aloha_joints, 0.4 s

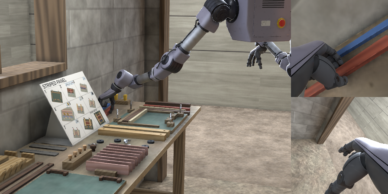R joints 6 20 122 17 -90 10, 480 -339 237, 0 0 -100, 100 0 0, 96, tips 15 -12 123, 26 105 124, 5 106 125, -16 106 122, -40 102 103. L joints 27 25 38 -9 -43 56, 527 613 21, 0 1 -100, -53 -85 0, 31, tips 15 -24 125, 23 -70 126, 5 -70 125, -11 -40 66, -27 -38 60. Torso joints 582. Base. Camera -1778 1347 597, 90 -38 -20, -39 -92 1
[0.477, 0.434, 0.655, -0.160, -0.744, 0.983, 0.33, 0.015, -0.024, 0.125, 0.023, -0.070, 0.126, 0.005, -0.070, 0.125, -0.011, -0.040, 0.066, -0.027, -0.038, 0.060, 0.105, 0.348, 2.133, 0.297, -1.564, 0.183, 1.00, 0.015, -0.012, 0.123, 0.026, 0.105, 0.124, 0.005, 0.106, 0.125, -0.016, 0.106, 0.122, -0.040, 0.102, 0.103, 0.582, 0.000, 0.000, 0.000]

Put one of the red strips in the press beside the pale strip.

[0.476, 0.433, 0.656, -0.160, -0.744, 0.983, 0.09, 0.015, -0.031, 0.125, 0.021, -0.061, 0.126, 0.005, -0.062, 0.125, -0.011, -0.040, 0.066, -0.027, -0.038, 0.059, 0.105, 0.349, 2.133, 0.297, -1.564, 0.183, 1.00, 0.015, -0.012, 0.123, 0.026, 0.105, 0.124, 0.005, 0.106, 0.125, -0.016, 0.106, 0.122, -0.040, 0.102, 0.103, 0.582, 0.000, 0.000, 0.000]
